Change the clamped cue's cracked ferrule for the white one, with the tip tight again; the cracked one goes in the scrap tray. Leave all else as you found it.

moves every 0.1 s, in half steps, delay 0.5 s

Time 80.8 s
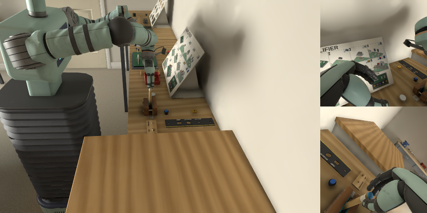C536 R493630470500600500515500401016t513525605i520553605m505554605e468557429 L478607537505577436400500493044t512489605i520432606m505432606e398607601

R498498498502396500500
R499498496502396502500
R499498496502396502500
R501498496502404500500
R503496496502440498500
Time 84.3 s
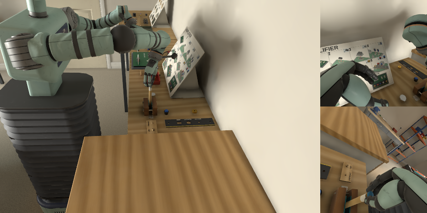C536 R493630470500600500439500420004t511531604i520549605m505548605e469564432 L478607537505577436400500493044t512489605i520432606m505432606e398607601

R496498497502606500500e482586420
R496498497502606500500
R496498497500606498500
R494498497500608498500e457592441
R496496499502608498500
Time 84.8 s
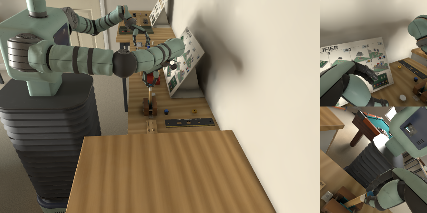C536 R493631470500600499400500509004t512531604i520549605m505547605e471580418 L478607537505577436400500493044t512489605i520432606m505432606e398607601

R496498499502606498500
R496498499502604498500e455566479
R496496499502606500500
R498496500500600500500t504515495
R498496502500560498500
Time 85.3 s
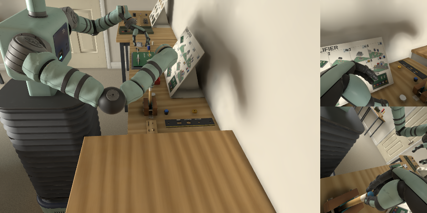C536 R493631469500600499457501590004t511531604i520548605m505548605e462604398 L478607537505577436400500493044t512489605i520432606m505432606e398607601

R498496502502520498500
hold
hold
R498496500498492498500t502511496i499494498m500496498
R498496500498486498500t501504499i500498500m500499500
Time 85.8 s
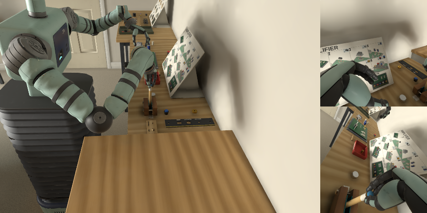C536 R493631469499600500548501588004t512531604i520549605m505548605e452620392 L478607537505577436400500493044t512489605i520432606m505432606e398607601

R498496500500476500500t500499500i500501500m500501500
R498498500500460500500t500499500i500501500m500502500
R498498500500432500500t500499500i500502500m500502500
R498498500500408500500t500498500i500503500m500503500e530458513
R498498498500396500500t500497500m500504500
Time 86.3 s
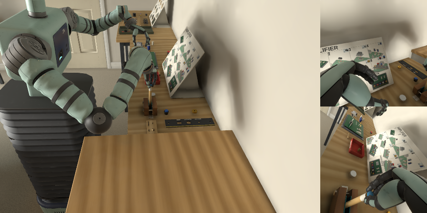C536 R493631469500600500548500587005t512531605i520549605m505547605e451620392 L478607536505577436400500493044t512489605i520432606m505432606e398607601

R500496498500394500500i500501500
R500496500500394500500t500497500m500501500
R498496500500392500500t500499500m500501500e545420560
R498496500502394500500m501500500
R498494500502394500500i500501500
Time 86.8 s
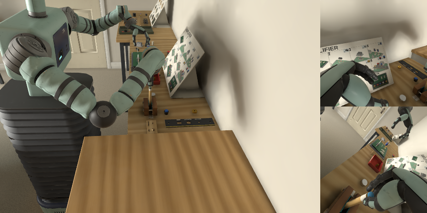C536 R493631470500600500489500599011t512528605i520552605m505551605e455614393 L478607537505577436400500493044t512489605i520432606m505432606e398607601

R498494498500394498500m501500500
R498496500500394498500
R498498500500394498500
R498498498500392498500
R496498497500392500500
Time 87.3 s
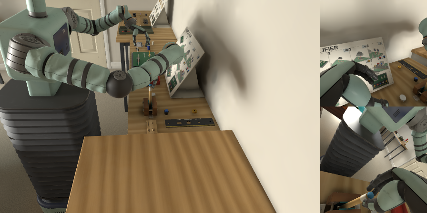C536 R493631470499600500410499543015t512525605i520553605m505553605e468593406 L478607537505577436400500493044t512489605i520432606m505432606e398607601

R496498497500392500500
R496498497500394500500e493462521
R496496497500394500500
R496498497500394500500
R496498497500396500500
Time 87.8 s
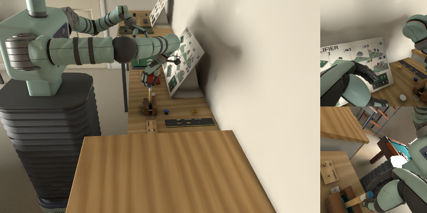C536 R493630470500600500416500445016t512525605i520554605m506553605e470571427 L478607537505577436400500493044t512489605i520432606m505432606e398607601

R496496497500396500500e499468465
R496496497502396500500
R498498498502394500500
R498498498500394500500
R496496497500396500500e499492429
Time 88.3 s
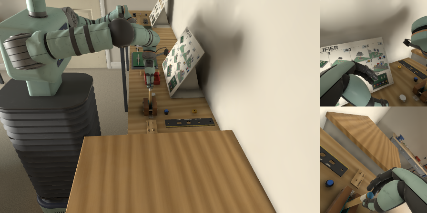C536 R493631470500600500504500400016t512525605i520554605m506553605e468559431 L478607537505577436400500493044t512489605i520432606m505432606e398607601

R496496497502396500500
R499498496502396500500
R499498496502396500500
R499498496502396502500
R501496496502404500500
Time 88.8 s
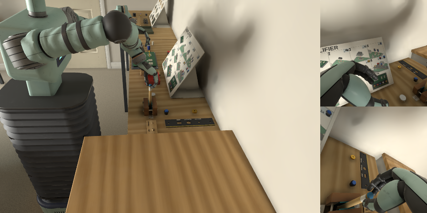C536 R493630470500600499588500452016t512525605i520554605m506553605e468550418 L478607537505577436400500493044t512489605i520432606m505432606e398607601

R503496496502442498500
R502498498502482500500
R500498500
hold
Rt500505499i500497500m500498500
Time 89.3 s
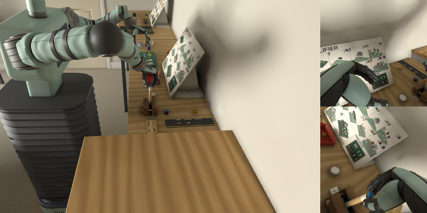C536 R492631470500600499587501549016t512525605i520554605m506553605e465551395 L478607537505577436400500493044t512489605i520432606m505432606e398608601

R498498498500504500500t500507499i500495500m500496500
R498498498500506500500t500506500i500495500m500495500
R498498498500506500500t500499500i500494500m500495500
R498498500500508500500t500501500i500497500m499500500
R498498500500520500500t501507498i499497499m499498499
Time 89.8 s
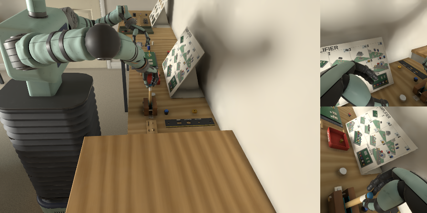C536 R493630470500600500578500563015t512525605i520554605m506553605e463552390 L478607537505577436400500493044t512489605i520432606m505432606e398608601

R496498497500538500500t502514496i499496498m499496498
R498498498500568500500t502515495i499496498m500494497
R498498500500592500500t502510496m500496498
R500498500500604500500t501510496m500496498
R500496500500608498500t501511496i498494498m500495498
